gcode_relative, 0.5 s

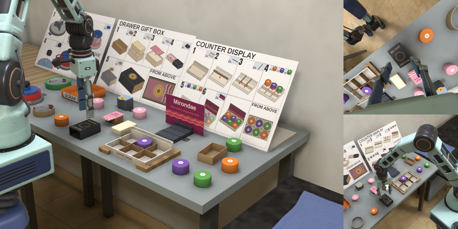R 439 231 93, 1 -1 -100, 30 95 0, 64. Base. Camera -462 -1049 739, 66 64 -40, 70 -71 0

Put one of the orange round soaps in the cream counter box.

G91 G1 X-24.6 Y109.5 Z-3.7 A0.3 B-0.3 C-10.1 S63.6
